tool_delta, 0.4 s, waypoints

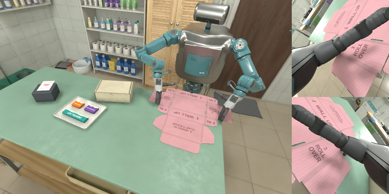R 107 665 828, 0 100 9, -5 9 -100, 84, tips 122 2 32, 21 106 124, 2 96 125. L 519 666 678, 7 100 6, 71 -9 70, 93, tips 122 -1 32, 21 -107 123, 3 -110 125. Base. Camera 1465, 2 63 78, 100 -3 0

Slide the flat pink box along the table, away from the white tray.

R509474506502500491511t500499499i500499500m512521496 L504526504499500508489t500500500i501513505m505511501 B500500500
